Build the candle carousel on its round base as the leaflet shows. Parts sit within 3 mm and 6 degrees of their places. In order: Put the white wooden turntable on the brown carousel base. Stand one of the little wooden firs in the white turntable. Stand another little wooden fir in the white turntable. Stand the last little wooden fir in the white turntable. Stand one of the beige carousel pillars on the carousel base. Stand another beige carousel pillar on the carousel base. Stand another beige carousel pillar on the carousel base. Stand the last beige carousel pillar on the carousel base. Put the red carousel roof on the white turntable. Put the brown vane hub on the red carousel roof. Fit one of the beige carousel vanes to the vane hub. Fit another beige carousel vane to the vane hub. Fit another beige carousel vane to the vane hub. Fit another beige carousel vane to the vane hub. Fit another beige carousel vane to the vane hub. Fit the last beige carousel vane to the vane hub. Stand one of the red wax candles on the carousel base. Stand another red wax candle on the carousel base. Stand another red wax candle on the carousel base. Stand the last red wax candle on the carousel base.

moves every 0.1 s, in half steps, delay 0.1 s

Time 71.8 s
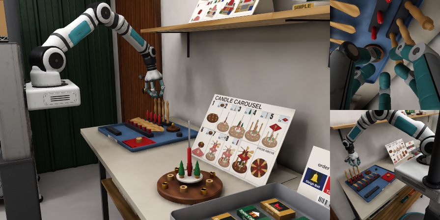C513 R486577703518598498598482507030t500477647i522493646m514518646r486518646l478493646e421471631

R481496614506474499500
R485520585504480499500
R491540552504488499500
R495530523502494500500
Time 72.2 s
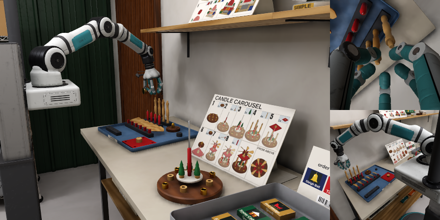C513 R482580726518598503596482523030t500477647i522493646m514518646r486518646l478493646e421487641

R499508504
hold
hold
hold
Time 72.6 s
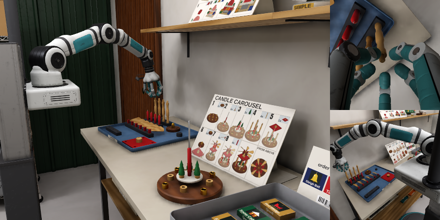C513 R482583728518598504595481524030t500477647i522493646m514518646r486518646l478493646e421489641

hold
R499496494
hold
R499496494
R499498496
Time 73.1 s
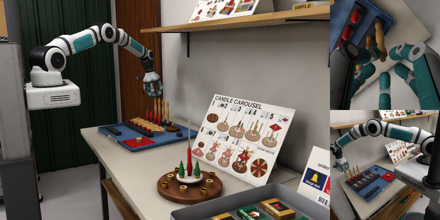C513 R482582727518598504595481524030t500477647i522493646m514518646r486518646l478493646e421488641

hold
R499500496
R499514494502500500500
R499534494
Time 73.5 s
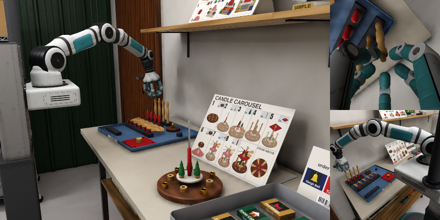C513 R482584727518598505595481524030t500477647i522493646m514518646r486518646l478493646e421488641

R499544496
R499544496
R499536496
R499528496
